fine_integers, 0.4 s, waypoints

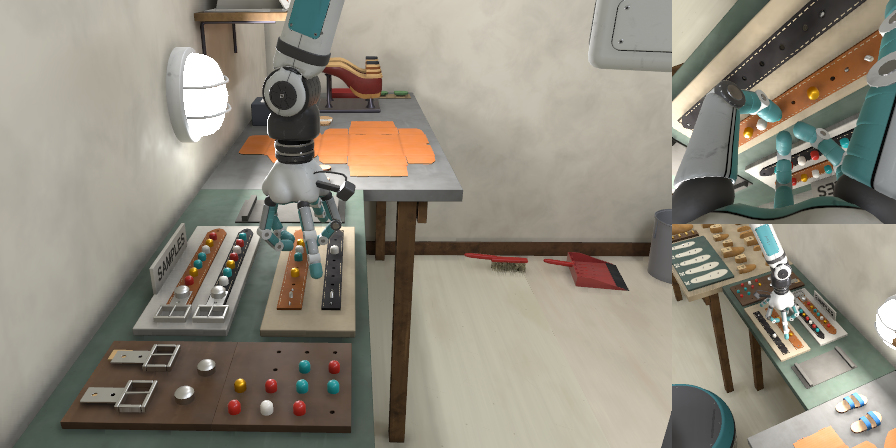R 559 86 38, 0 0 -100, 91 41 0, 22, tips 0 -19 133, 112 -36 129, 11 15 132, -11 15 132, -106 -34 136. Base. Camera 134 798 437, 41 -82 -40, -90 -44 -1
55873,8565,3827,16994,26421,-76,2171,0,-1901,13276,11214,-3616,12938,1086,1501,13244,-1116,1541,13248,-10555,-3439,13560,0,0,0

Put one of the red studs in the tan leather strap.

46397,20520,4414,17963,25744,78,2189,0,-1845,13278,11205,-3606,12938,1023,1455,13252,-1113,1495,13252,-11004,-3567,13125,-7,-20,0
